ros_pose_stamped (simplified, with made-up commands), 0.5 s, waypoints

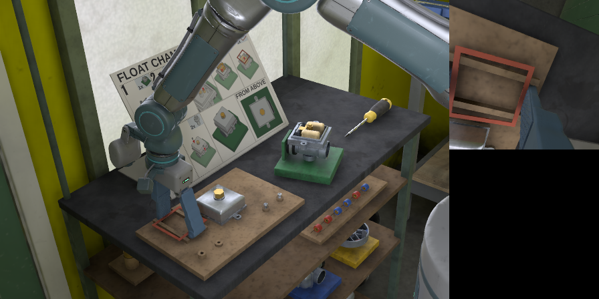R 674 70 24, 13 -2 -99, 98 -13 13, 79. Base. Camera 19 759 745, 50 -69 -52, -83 -55 -7
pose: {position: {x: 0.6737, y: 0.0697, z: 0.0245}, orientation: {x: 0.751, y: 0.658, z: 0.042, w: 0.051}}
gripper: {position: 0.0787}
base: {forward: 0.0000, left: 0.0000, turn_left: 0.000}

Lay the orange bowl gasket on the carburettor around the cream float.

pose: {position: {x: 0.6728, y: 0.0700, z: 0.0425}, orientation: {x: 0.751, y: 0.657, z: 0.042, w: 0.051}}
gripper: {position: 0.0770}
